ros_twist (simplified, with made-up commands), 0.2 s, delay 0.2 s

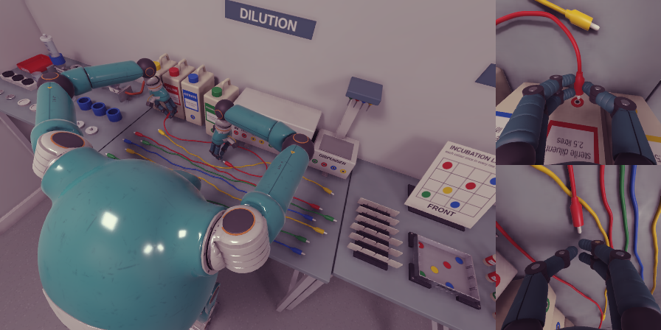R 453 36 34, -1 8 -100, -96 28 3, 0, tips 0 -10 145, 12 8 146, -12 8 146. L 545 354 59, 16 -12 -98, 0 99 -13, 8, tips 0 14 144, 12 -12 146, -12 -11 146. Base. Camera -150 -293 784, 61 20 -76, 41 -91 8

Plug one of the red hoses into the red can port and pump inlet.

right_twist: {linear: {x: -0.040, y: -0.185, z: 0.005}, angular: {x: -0.07, y: -0.03, z: 0.19}}
right_gripper: {position: 0.016}
right_thumb: {thumb_x: 0.000, thumb_y: 0.000, thumb_z: 0.000}
right_index: {index_x: 0.000, index_y: 0.000, index_z: 0.000}
right_middle: {middle_x: 0.000, middle_y: 0.000, middle_z: 0.000}
left_twist: {linear: {x: 0.000, y: 0.000, z: 0.000}, angular: {x: 0.00, y: 0.00, z: 0.00}}
left_gripper: {position: 0.000}
left_thumb: {thumb_x: 0.000, thumb_y: 0.000, thumb_z: 0.000}
left_index: {index_x: 0.000, index_y: 0.000, index_z: 0.000}
left_middle: {middle_x: 0.000, middle_y: 0.000, middle_z: 0.000}
cmd_vel: {linear: {x: 0.000, y: 0.000}, angular: {z: 0.00}}
